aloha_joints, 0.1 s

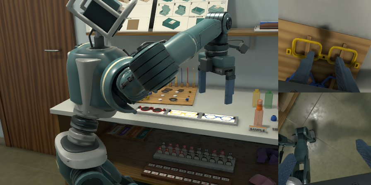R joints 36 117 -9 125 -54 100 -152, 252 -386 1087, 0 0 -100, -2 -100 0, 110. L joints 82 86 -91 112 -94 82 -105, 366 421 851, 0 0 -100, -75 67 0, 38. Torso joints 332. Base. Camera -291 -1014 1365, 40 86 -31, 90 -44 -5
[1.432, 1.501, -1.582, 1.959, -1.633, 1.436, -1.838, 0.35, 0.631, 2.046, -0.154, 2.178, -0.949, 1.748, -2.645, 1.00, 0.332, 0.000, 0.000, 0.000]

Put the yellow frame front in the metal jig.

[1.420, 1.499, -1.590, 1.958, -1.641, 1.419, -1.835, 0.35, 0.629, 2.046, -0.153, 2.178, -0.949, 1.748, -2.644, 1.00, 0.332, 0.000, 0.000, 0.000]
